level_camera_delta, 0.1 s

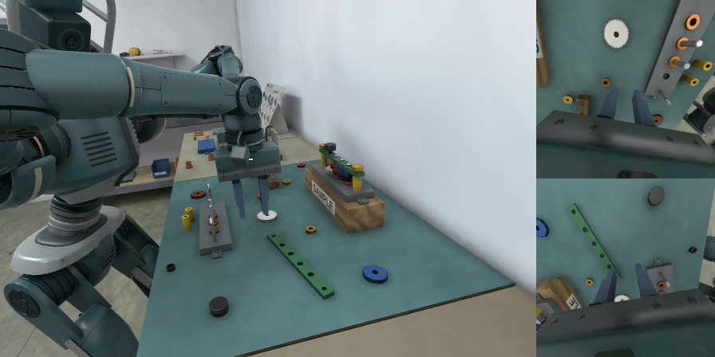R -50 261 498, 1 100 0, -98 1 -22, 33. L -92 275 750, 0 100 0, -98 0 -22, 26. Base. Camera 384, -3 37 93, 100 8 0

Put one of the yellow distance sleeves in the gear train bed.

R457503533500500500500 L526498544501500500500 B500500500
